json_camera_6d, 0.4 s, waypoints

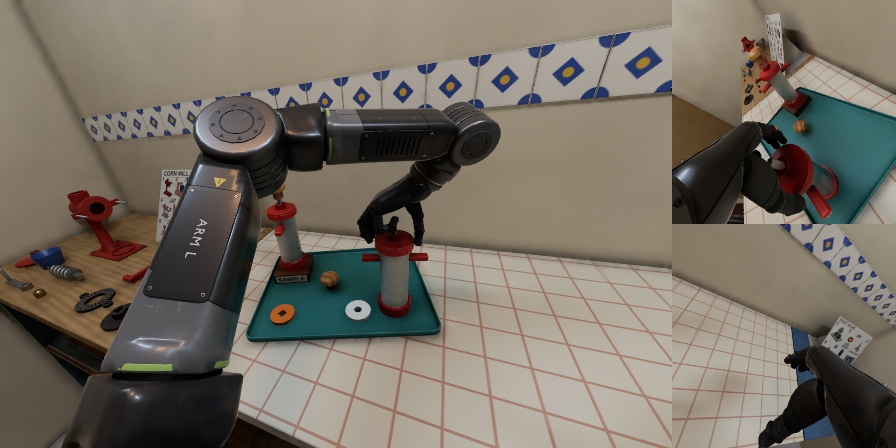R 496 68 105, 11 89 45, 72 -38 58, 96, tips 15 -12 123, 21 106 124, 4 106 125, -13 107 122, -28 104 102. L 116 27 497, 11 88 46, 93 7 -37, 79, tips 15 0 124, 24 -94 125, 6 -94 125, -10 -40 66, -22 -39 60. Head 47 21. Camera 1303, -11 -88 -45
{"right": {"position": [0.496, 0.068, 0.105], "rotation": [-0.688, -0.261, 0.677, 0.717, -0.384, 0.581], "gripper": 0.096, "thumb": [0.015, -0.012, 0.123], "index": [0.021, 0.106, 0.124], "middle": [0.004, 0.106, 0.125], "ring": [-0.013, 0.107, 0.122], "little": [-0.028, 0.104, 0.102]}, "left": {"position": [0.116, 0.027, 0.497], "rotation": [0.357, -0.467, 0.809, 0.927, 0.072, -0.368], "gripper": 0.079, "thumb": [0.015, 0.000, 0.124], "index": [0.024, -0.094, 0.125], "middle": [0.006, -0.094, 0.125], "ring": [-0.010, -0.040, 0.066], "little": [-0.022, -0.039, 0.060]}, "head": [0.813, 0.369]}

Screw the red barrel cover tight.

{"right": {"position": [0.496, 0.068, 0.105], "rotation": [-0.688, -0.261, 0.677, 0.717, -0.384, 0.581], "gripper": 0.096, "thumb": [0.015, -0.012, 0.123], "index": [0.021, 0.106, 0.124], "middle": [0.004, 0.106, 0.125], "ring": [-0.013, 0.107, 0.122], "little": [-0.028, 0.104, 0.102]}, "left": {"position": [0.116, 0.027, 0.497], "rotation": [0.358, -0.467, 0.809, 0.927, 0.072, -0.369], "gripper": 0.069, "thumb": [0.015, -0.002, 0.124], "index": [0.024, -0.085, 0.125], "middle": [0.006, -0.088, 0.125], "ring": [-0.010, -0.041, 0.066], "little": [-0.021, -0.039, 0.059]}, "head": [0.813, 0.369]}
